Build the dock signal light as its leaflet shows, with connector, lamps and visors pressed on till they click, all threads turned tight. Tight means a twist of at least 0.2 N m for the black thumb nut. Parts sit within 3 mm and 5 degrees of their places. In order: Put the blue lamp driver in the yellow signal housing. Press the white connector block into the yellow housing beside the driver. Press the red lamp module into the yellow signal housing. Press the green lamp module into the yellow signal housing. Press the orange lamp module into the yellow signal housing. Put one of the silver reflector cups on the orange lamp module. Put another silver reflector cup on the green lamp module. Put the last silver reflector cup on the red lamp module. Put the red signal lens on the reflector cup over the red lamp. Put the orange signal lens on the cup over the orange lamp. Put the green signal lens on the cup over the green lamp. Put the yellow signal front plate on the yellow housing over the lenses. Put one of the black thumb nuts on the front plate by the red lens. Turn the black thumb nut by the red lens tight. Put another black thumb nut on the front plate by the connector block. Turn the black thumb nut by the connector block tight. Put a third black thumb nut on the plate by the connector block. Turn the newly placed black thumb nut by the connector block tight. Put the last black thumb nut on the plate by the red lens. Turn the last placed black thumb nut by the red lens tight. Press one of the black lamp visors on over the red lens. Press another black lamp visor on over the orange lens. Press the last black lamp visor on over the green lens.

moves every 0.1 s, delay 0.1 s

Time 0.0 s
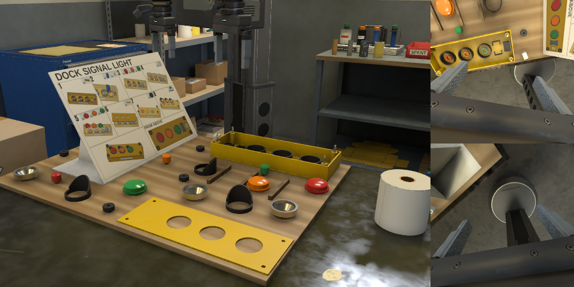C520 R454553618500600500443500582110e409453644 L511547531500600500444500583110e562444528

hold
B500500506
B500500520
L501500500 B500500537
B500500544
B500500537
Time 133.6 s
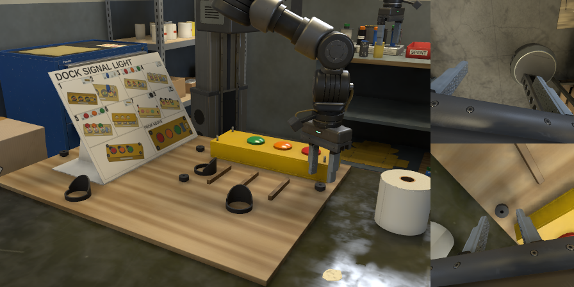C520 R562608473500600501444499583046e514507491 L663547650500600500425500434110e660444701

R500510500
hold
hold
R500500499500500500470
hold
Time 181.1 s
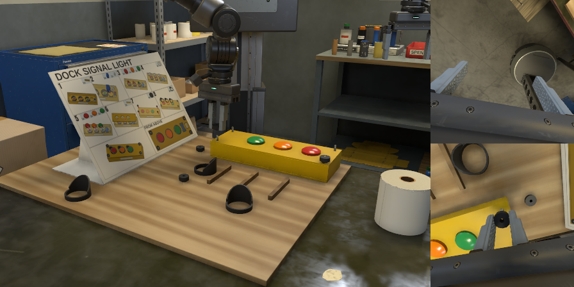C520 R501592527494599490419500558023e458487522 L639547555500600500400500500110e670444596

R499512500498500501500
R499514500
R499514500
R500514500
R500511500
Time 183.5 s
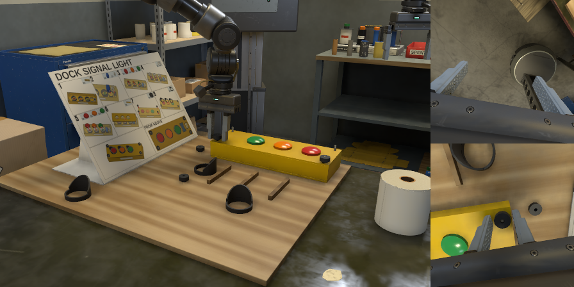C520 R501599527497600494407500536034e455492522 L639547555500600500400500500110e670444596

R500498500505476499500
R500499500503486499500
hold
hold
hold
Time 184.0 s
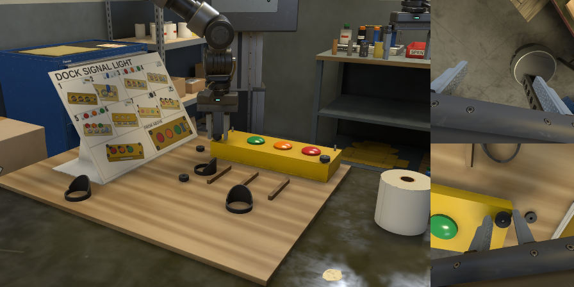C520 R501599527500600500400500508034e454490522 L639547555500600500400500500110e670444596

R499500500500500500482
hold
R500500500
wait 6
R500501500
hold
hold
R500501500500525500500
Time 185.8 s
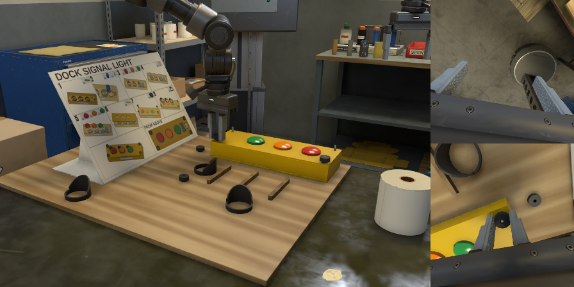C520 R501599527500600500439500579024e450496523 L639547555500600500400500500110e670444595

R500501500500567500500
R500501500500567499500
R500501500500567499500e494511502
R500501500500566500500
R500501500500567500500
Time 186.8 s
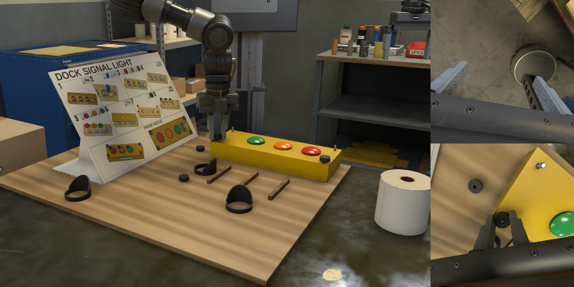C520 R501599527500600500600500503024e447504524 L639547555500600500400500500110e670444596

R500501500500566500500
R500502500500566500500e500500500
R500502500500567500500
R500502500500566500500e500499500
R500502500500567500500e500499500
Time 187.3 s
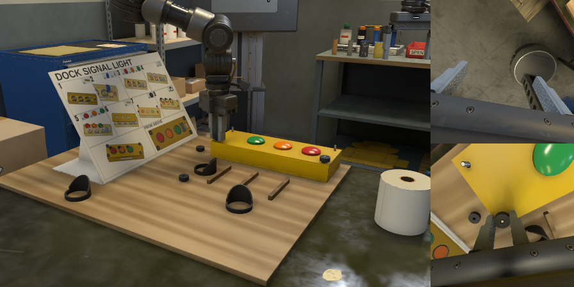C520 R501599527500600500548500412024e447504525 L639547555500600500400500500110e670444596

R500502500500566500500
R500502500500566500500e500501500
R500502500500566500500e500501500
R500502500500566500500
R500502500500562500510
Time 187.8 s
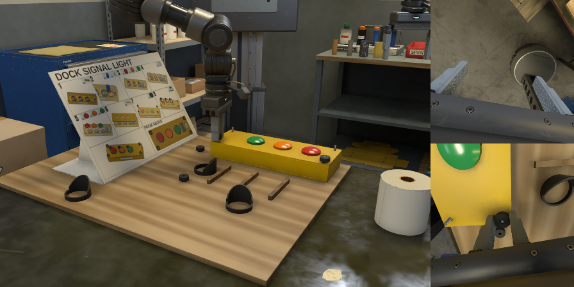C520 R501599527500600500445500417024e446504525 L639547555500600500400500500110e670444596

R500502500500542500500
R500502500500519500500
hold
R500499500500496500500
R500499500499475500500e503492498
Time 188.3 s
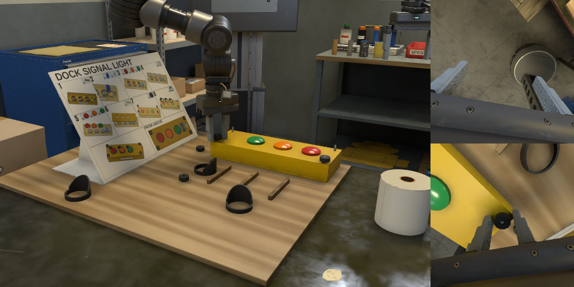C520 R501599527500600500412500453034e445507525 L639547555500600500400500500110e670444596

R500499500499452500500
R500500500500438500500
R499500501500435501500e506487497
R499500500500434500500
R500500500500434500500
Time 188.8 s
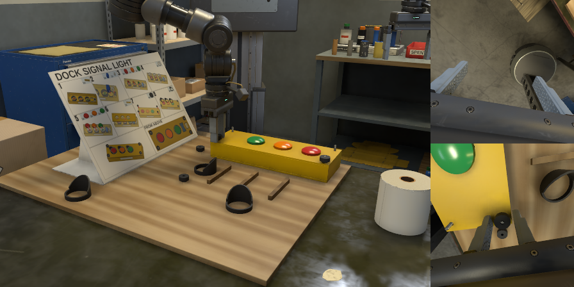C520 R501599527500600500476500403034e448501524 L639547555500600500400500500110e670444595

R500500500500434500500e507485497
R500500500500434500500
R500499500500434500500
R500499500500434500500
R500500500500434500500e508485498
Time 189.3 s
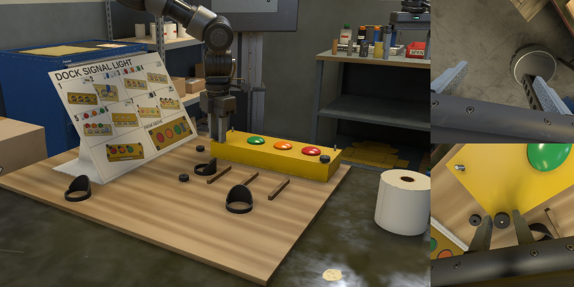C520 R501599527500600500576500435034e451495523 L639547555500600500400500500110e670444596

R499500500500434500500
R500500500500434500500e507489499
R500499501500435500500e503498500
R500500500500434500500
R499500500500435500500e497501500
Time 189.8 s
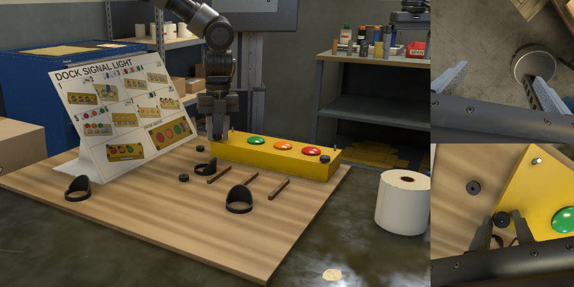C520 R501599527500600500593500537034e454491522 L639547555500600500400500500110e670444595

R500500500500434500500
R500500501500434500500e497502500
R501500500500434500500
R499500500500435500500e498502501
R500499500500434500500e498499500
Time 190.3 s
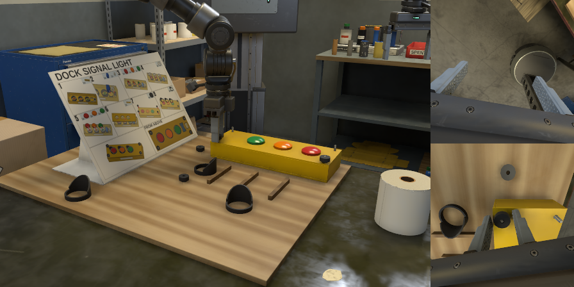C520 R501599527500600500509500600034e454491522 L639547555500600500400500500110e670444596

R499500500500435500500e496502500
R500502500500434500500e499502500 Le500503502
R500499500500433500500
R500499500500433500500
R500501501500438500482
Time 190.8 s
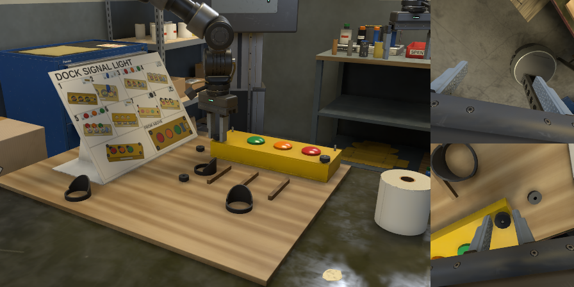C520 R501599527500600500416500554034e455490522 L639547555500600500400500500110e670444595

R500499500500458500500
R500500500500481500500
hold
hold
hold
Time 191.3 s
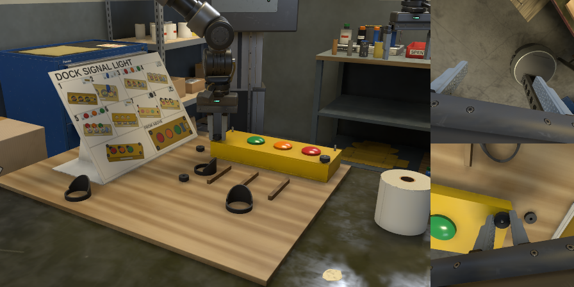C520 R501599527500600500400500508024e456488522 L639547555500600500400500500110e670444596

R500500500500525500500
R500500500500549500490
R500500500500564500500
R500500500500566500500
R500500500500567500500
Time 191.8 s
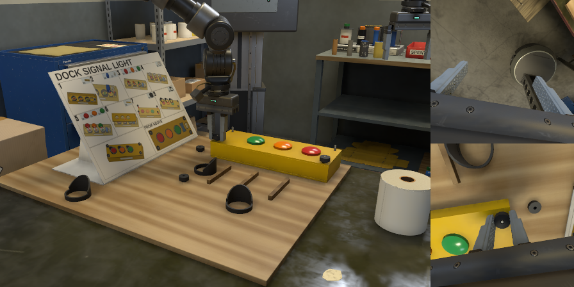C520 R501599527500600500423500564024e453493522 L639547555500600500400500500110e670444596

R500500500500566500500e492510501
R500500500500566500500
R500500500500567500500
R500500500500566500500
R500500500500565499500
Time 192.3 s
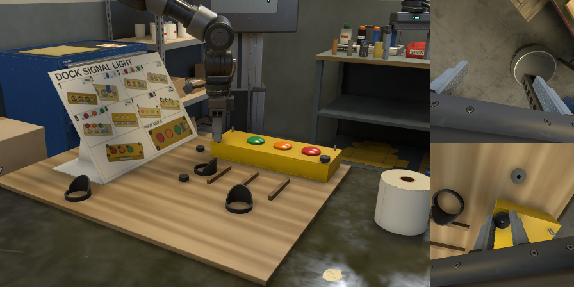C520 R501599527500600500523500597024e449499523 L639547555500600500400500500110e670444596

R500500500500565499500
R500500500500566500500
R500499500500567500500e496509502
R500499500500566500500
R500499500500566500500e500499500
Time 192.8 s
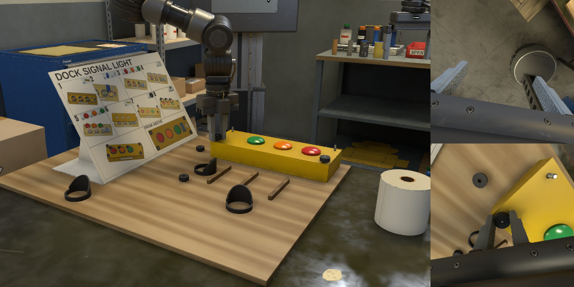C520 R501599527500600500597500524024e447505525 L639547555500600500400500500110e670444596

R500499500500566500500
R500499500500566500500e501495499
R500499500500567500500e499499500
R500499500500565500500e500499500
R500499500500566500500e500499500
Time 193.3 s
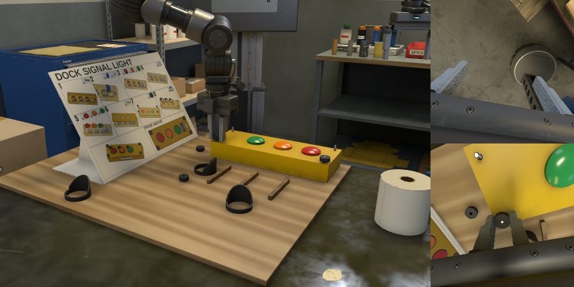C520 R501599527500600500566500425024e447505525 L639547555500600500400500500110e670444595

R500499500500566500500e499500500
R500499500500567500500e501497499
R500499500500566500500e501497499
R500499500500566500500
R500499500500565500500e500499500
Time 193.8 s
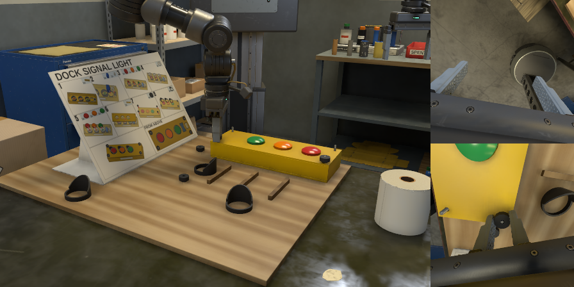C520 R501600527500600500463500407024e447504525 L639547555500600500400500500110e670444596

R500499500500562500510e501499500
R500499500500542500500
R500499500500520500500
hold
R500500500500496500500
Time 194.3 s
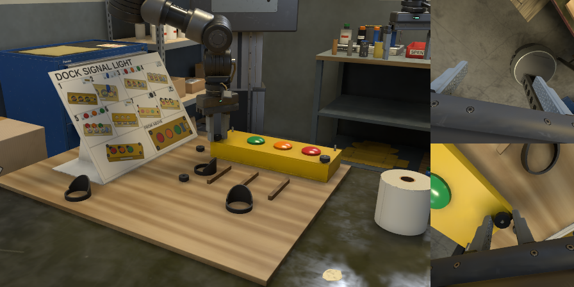C520 R501599527500600500412500453034e446504525 L639547555500600500400500500110e670444596

R500500500500475500500
R500500500500453500500
R500500501500438500500e506486497
R500500501500435500500
R500499500500433500500
